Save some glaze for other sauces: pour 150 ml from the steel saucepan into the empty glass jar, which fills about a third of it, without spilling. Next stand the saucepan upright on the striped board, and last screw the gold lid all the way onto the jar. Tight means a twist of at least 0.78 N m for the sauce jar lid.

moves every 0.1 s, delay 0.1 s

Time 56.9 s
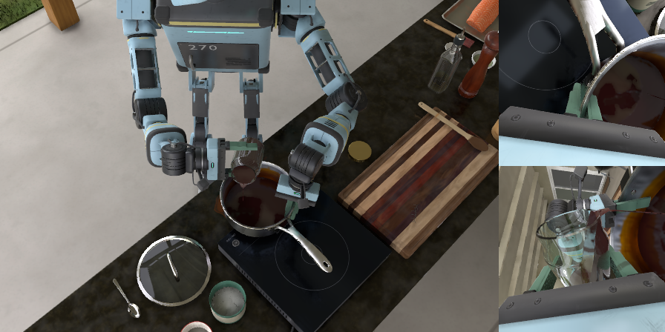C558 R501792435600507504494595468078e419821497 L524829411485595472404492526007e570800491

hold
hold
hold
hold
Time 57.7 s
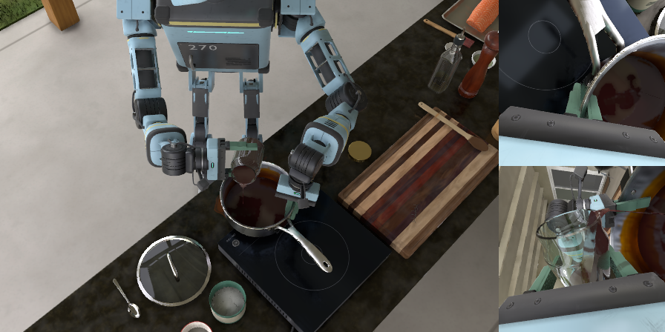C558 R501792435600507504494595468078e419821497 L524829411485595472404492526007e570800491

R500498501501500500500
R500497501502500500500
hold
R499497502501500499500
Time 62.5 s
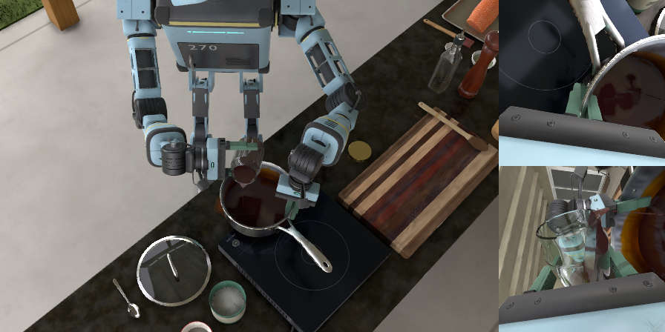C558 R501792435600508504493593465078e419821497 L524830411485595472404492526007e570800491

R499502501483500502500
R500501501482500503500
R500500502482500503500
R499498507485500502500
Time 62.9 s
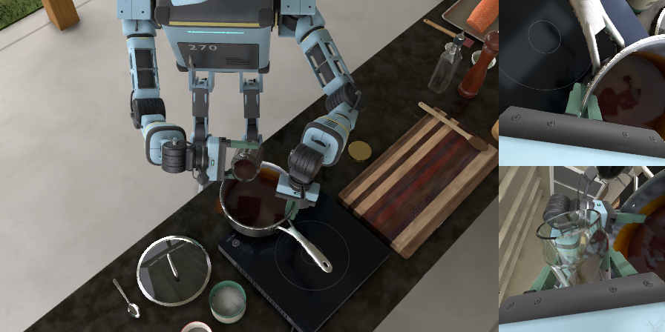C558 R501794435599513501490582444078e418821497 L524830411485595472404492526007e570800491

R499498514489500502500
R500497521487500502500
R501496527484499502500
R501497529483499503500e494515510
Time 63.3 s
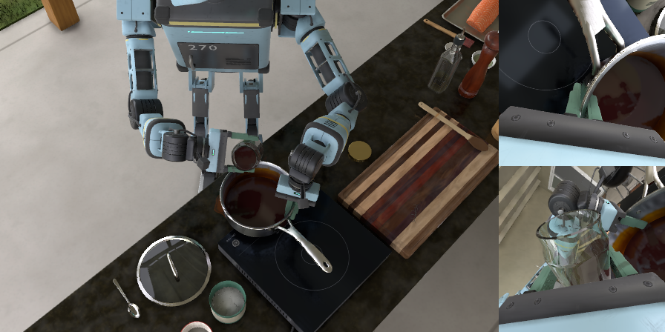C558 R501793443599517498487566426078e414826500 L524830411485595472404492526007e570800491

R502499529483500503500
R502500528483500502500
R503501527483499502500
R505505527482499503500
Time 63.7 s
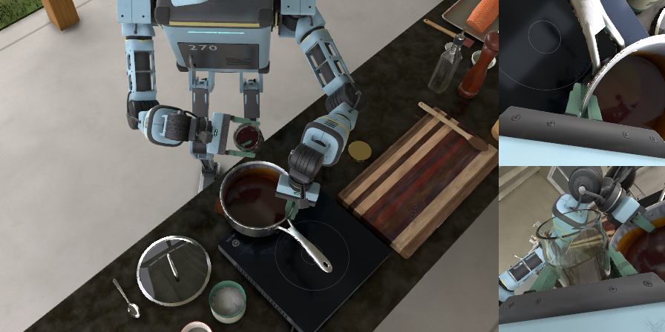C558 R502794455598520493485544411078e411832504 L524829411485595472404492526007e570801491

R508509528482500503500 L500494502
R512514528482500503500 L508493503500498504500
R515518527483500503500 L519492505500496504500
R518524525484500503500 L532491508500494504500e521505514
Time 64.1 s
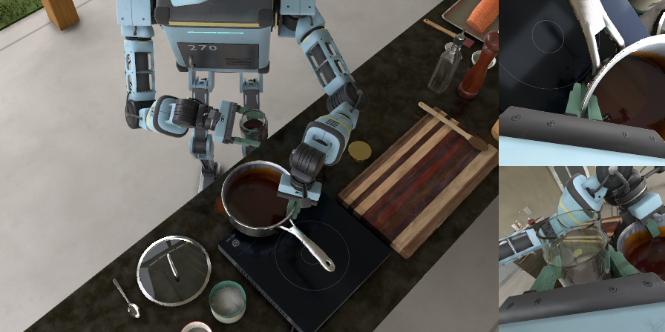C558 R508800466597522487483517403077e409838510 L528829412486595471403493524007e573800493

R520529522486499502500 L540491510500493504500e525506517
R521537515491499501500 L546491510501491504500e528502520
R521543508495500501500 L549490510500491504500e530497521
R520545504 L549490512500491504500
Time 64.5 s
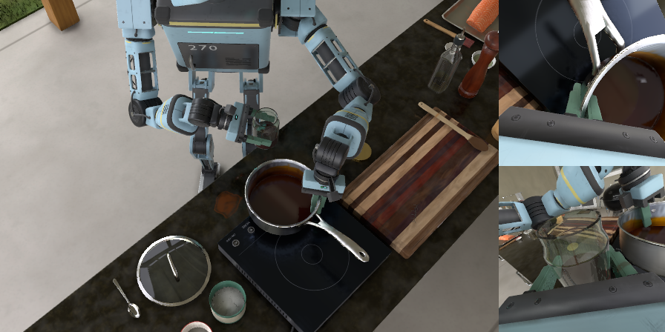C558 R516814472596523484483503401077e410844517 L546828415489595470401492513007e580802497

R520545504499500500500 L550491514500491503500
R517543504499500500500 L550492515500490503500
R512540503499500500500 L549493515500490503500
R507531501 L549493515499490504500
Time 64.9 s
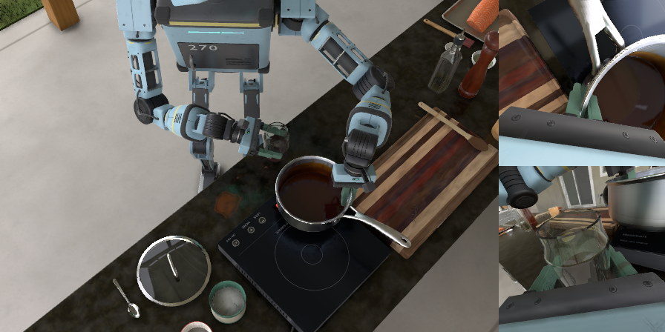C558 R525836473596522484483501401078e413849525 L570826421494595469400493497007e594799509

R502521501 L549493516499490504500
R500512501 L549493516499491503500
R499509501 L549493516499491503500
R499504501 L549494517499490503500
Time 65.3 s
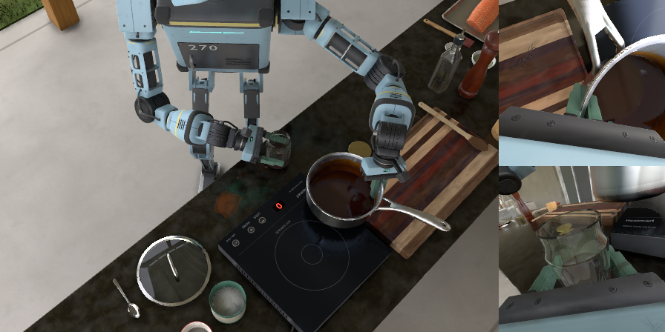C558 R525843473596522484483501401078e413850527 L590826426498595469401493485007e601798516

L549495518499490503500
R499499502499500500500 L548495519499490503500
L547495519498490503500
L547495519498490503500
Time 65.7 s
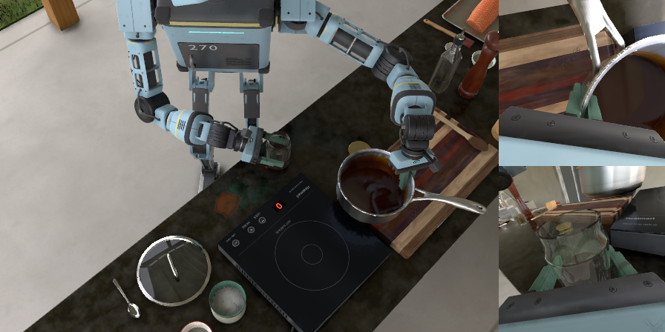C558 R525844473596522483483500401078e413851527 L612827433503595470405494470007e607795524

L547497520498491503500
L545503518498491503500
L540511515498491503500
L530516511498494502500
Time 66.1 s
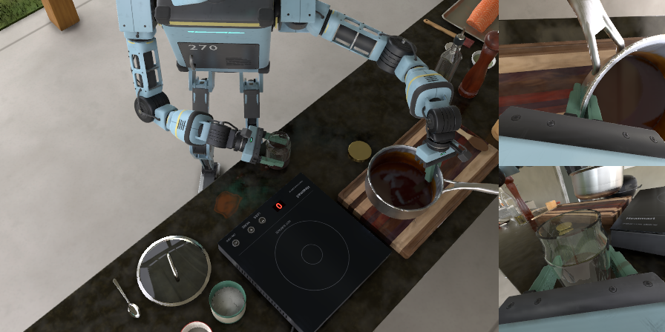C558 R525844473596522483483500401078e413851527 L635831441508595471411494456007e611792531

L519516507497496502500
L509512504
L502507502
L498504501
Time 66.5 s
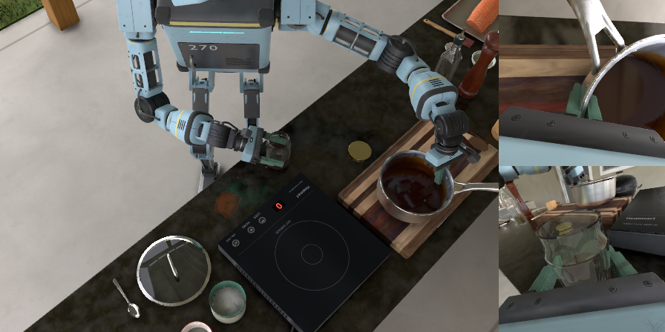C558 R525844473596522484483500401078e413851527 L641839443510595471412495452007e611794533

L498503501
L498500501
L499498501499499503500
hold
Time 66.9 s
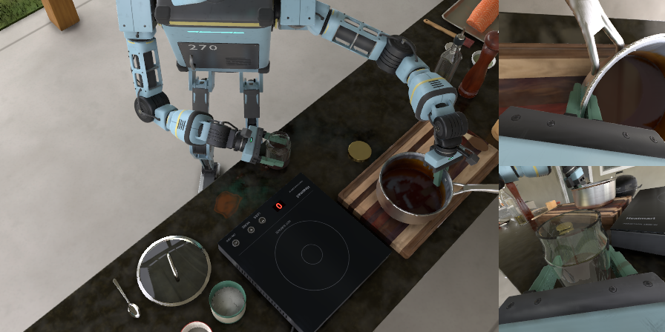C558 R525844473596522483483500401078e413851527 L641841443508595470412493453007e611795533

hold
L499502500497499499540
L499502500497499499540
L499502501499500501540
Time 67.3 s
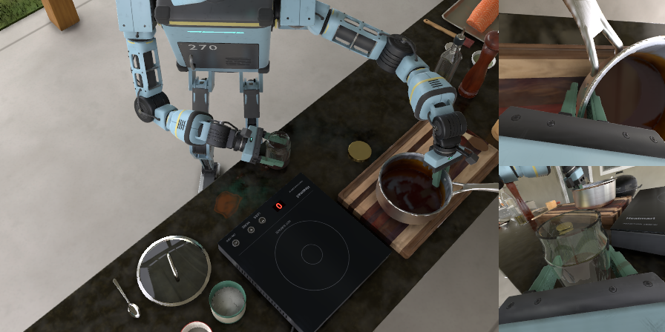C558 R525844473596522484483500401078e413851527 L640841443510594467413493452031e612795535

L500501500500500501540
L500501500500500500540
L500500501500500500539
hold
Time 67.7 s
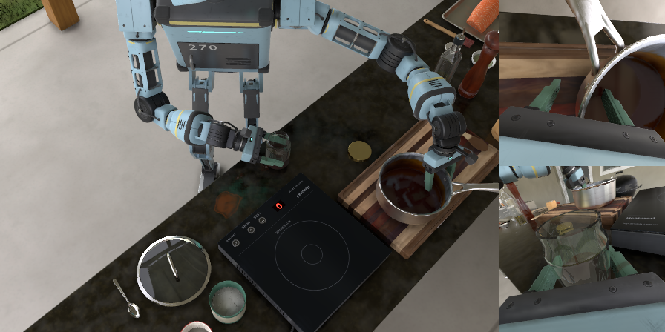C558 R525844473596522484483500401078e413851527 L641841443509594467413492452081e612795535

hold
hold
hold
L500497500
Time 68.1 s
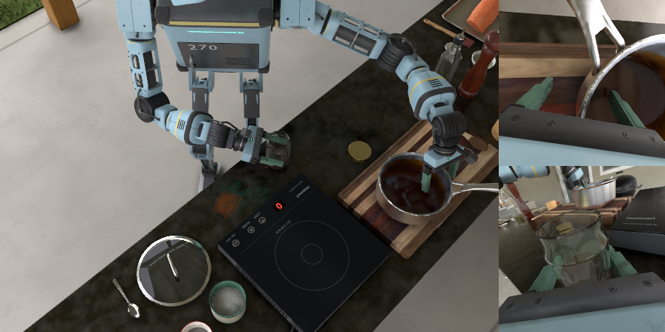C558 R525844473596522484483500401078e413851527 L641841443509594467413492452098e612795535

L499486500
L498472501
L492459505501499501500
L482455512503497502500
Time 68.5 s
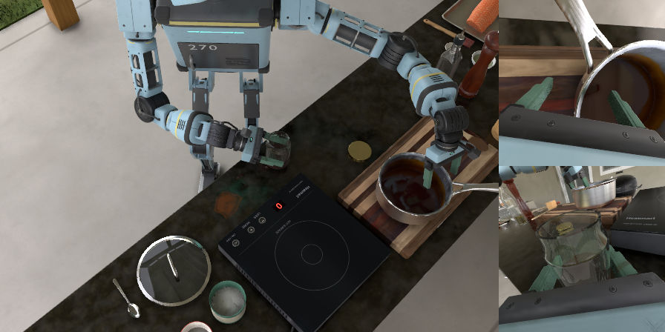C558 R525844473596522484483500401078e413851527 L639831444509594468413492452098e613791535

L467468523506494503500
L453486533508492504500
L446495538509491505500
L445495539510491505500
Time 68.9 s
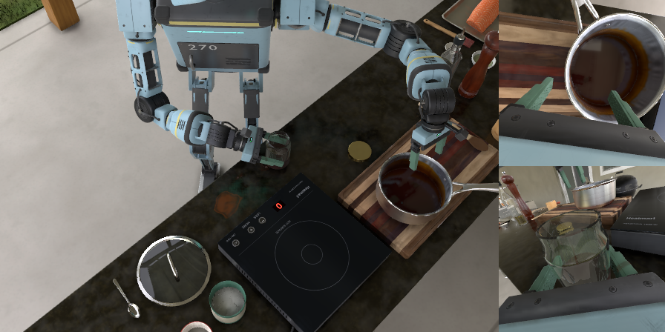C558 R525844473596522484483500401078e413851527 L621822457508597478419493441098e617785545

L445495538510491505500
L444496538510490505500
R500499500 L444497538510490506500
L448502536509491506500
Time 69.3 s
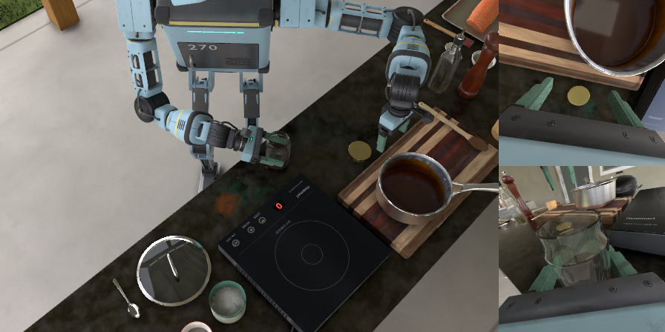C558 R525844473596522484483500401078e413851527 L598820474503600493429498430098e618780551

L464523525507494504500
L480545514505497502500
L492548506
L498536502
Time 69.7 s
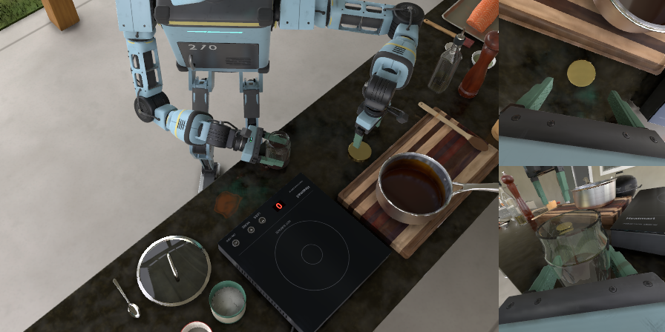C558 R525844473596522484483500401078e413851527 L587832481501600500433501426098e618779552

L500519501
hold
L500500500
hold
